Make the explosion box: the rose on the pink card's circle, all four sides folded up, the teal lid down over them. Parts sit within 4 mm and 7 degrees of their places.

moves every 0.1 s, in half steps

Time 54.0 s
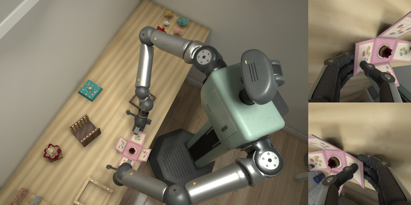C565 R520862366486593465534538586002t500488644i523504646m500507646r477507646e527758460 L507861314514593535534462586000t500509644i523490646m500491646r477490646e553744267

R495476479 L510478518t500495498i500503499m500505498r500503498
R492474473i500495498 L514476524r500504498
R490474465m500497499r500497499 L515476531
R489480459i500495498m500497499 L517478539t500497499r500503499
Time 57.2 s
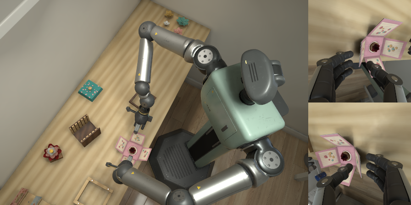C565 R520847367486593465534538586030t500475645i523523647m500523647r477523647e527751463 L506846314514593535534463586030t500524645i523477647m500477647r477477646e553733262

R506466509 L499466488
R504478501 L502478498
R502490500 L502490500
hold
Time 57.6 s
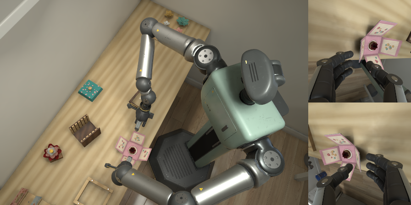C565 R521842368486593465534538586030t500475645i523523647m500523647r477523647e528749465 L506841312514593535534462586030t500524645i523477647m500477647r477477646e554730260

hold
hold
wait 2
R503498497
hold
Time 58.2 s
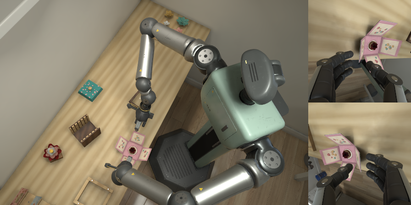C565 R521842368486593465534538586030t500475645i523523647m500523647r477523647e528749465 L506841312514593535534462586030t500524645i523477647m500477647r477477646e554730260

R503498497
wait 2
Lt500501500i500499500r500499501
Lt500509503i500486503m500492502r500488502
Lt500526505i500466504m500475504r500466504
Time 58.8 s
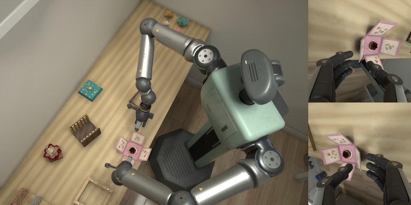C565 R521842368486593465534538586030t500475645i523523647m500523647r477523647e528749465 L506841312514593535534462586033t500526645i523474647m500476647r477475647e554730260

Lt500539503i500443495m500459502r500442495
Lt500543498i500441485m500458498r500435482
Lt500532496m500471496r500453480
Li500478488
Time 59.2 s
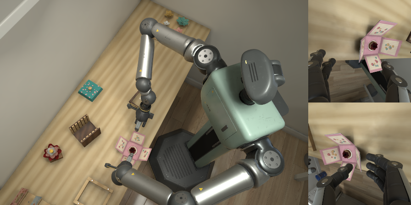C565 R521842368486593465534538586030t500475645i523523647m500523647r477523647e528749465 L506841312514593535534462586118t500567648i523412640m500431648r477408638e554730260

Lt500509497i500489492r500489492
Li500492494
Ri500501500m500501500r500501500 Li500494495
Rt500492503i500514503m500509503r500513502 Li500496497
